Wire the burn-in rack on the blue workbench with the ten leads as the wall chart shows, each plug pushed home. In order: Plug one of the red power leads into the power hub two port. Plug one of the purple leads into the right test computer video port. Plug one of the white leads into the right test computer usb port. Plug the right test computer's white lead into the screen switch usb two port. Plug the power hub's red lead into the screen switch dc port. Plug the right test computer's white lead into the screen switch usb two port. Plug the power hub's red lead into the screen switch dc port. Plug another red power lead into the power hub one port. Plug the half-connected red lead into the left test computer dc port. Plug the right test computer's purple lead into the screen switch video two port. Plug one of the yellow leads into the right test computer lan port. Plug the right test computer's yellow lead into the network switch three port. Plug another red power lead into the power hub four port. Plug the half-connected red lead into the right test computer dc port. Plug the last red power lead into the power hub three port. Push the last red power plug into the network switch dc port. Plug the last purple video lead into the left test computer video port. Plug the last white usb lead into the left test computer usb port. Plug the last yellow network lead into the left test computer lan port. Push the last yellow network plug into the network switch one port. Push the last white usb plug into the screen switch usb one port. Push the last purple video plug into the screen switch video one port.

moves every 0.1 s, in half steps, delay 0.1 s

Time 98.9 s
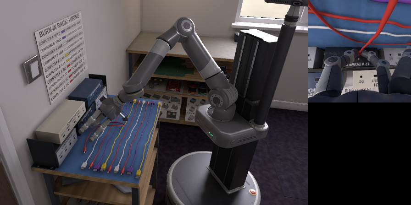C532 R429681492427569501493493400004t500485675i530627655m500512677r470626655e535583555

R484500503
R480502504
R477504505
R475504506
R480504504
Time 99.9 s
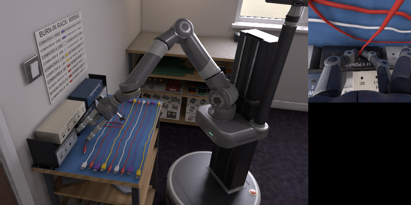C532 R426681493428569501492493401004t500486675i530624658m500513677r470626655e534584555

R493502502i500503497
R499502502e499504508
R504502499
R504502499
hold
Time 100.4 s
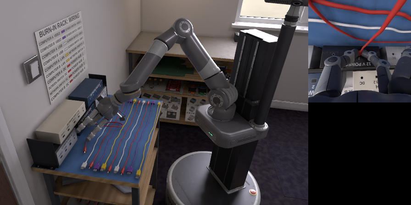C532 R426681492427568501493493401004t500486675i530625657m500513677r470626655e534584555

hold
Rt500518491i500501499m500471485
Rt500500499i500501500m500499500
Rt500499500m500501500
Rt500498500m500502500
Rt500498500i500499501m500502500
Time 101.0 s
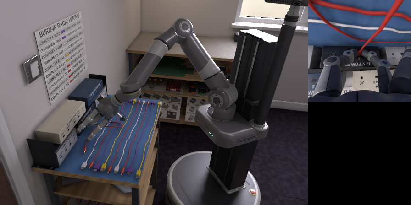C532 R426681492427568501493493400009t500483675i530625657m500515678r470626655e534584556

Ri500497503
hold
Ri500500501
R506492500t500499500i500502498m500501500r500499501
R520476498m500502500
